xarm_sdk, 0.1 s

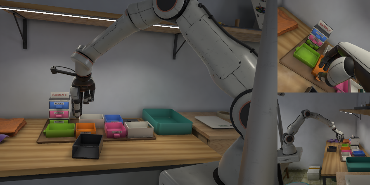R 737 309 139, -1 0 -100, 99 -14 -1, 13, tips 22 50 176, 33 84 177, 9 84 178, -14 57 93, -30 55 84. Base. Camera -260 461 421, 90 -41 -17, -40 -91 7
arm.set_servo_cartesian([736.7, 309.2, 139.1, -179.5, 0.3, 81.9])
arm.set_gripper_position(79)
arm.move_thumb(21.5, 50.1, 176.0)
arm.move_index(33.3, 83.7, 177.4)
arm.move_middle(8.9, 84.4, 177.8)
arm.move_ring(-13.9, 57.1, 93.3)
arm.move_little(-30.3, 55.5, 84.2)
base.move(0.0, 0.0, 0.0)

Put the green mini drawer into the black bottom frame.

arm.set_servo_cartesian([755.9, 353.3, 123.6, -179.7, 0.0, 81.6])
arm.set_gripper_position(98)
arm.move_thumb(21.4, 47.9, 176.6)
arm.move_index(33.4, 84.7, 177.8)
arm.move_middle(8.8, 85.6, 178.3)
arm.move_ring(-14.0, 57.2, 94.2)
arm.move_little(-29.9, 55.3, 85.1)
